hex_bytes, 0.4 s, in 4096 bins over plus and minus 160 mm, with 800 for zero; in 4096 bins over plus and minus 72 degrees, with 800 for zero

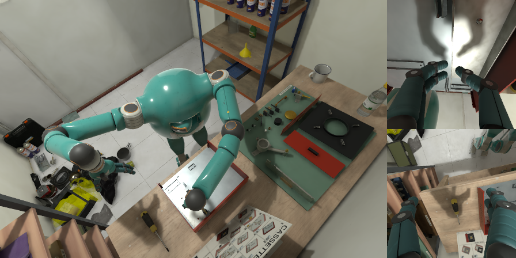R -424 756 275, -1 100 0, 86 1 51, 126, tips 0 -75 146, 12 74 147, -12 74 147. L -125 919 230, -17 95 26, -78 3 -63, 14, tips 0 16 145, 12 -15 146, -12 -15 146. Base. Camera 972, -11 83 54, 99 13 0

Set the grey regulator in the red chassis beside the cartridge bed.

80080080080080080000080080080080080080080080080070E7F0519800800800E3E800800800800800800800800800800800800
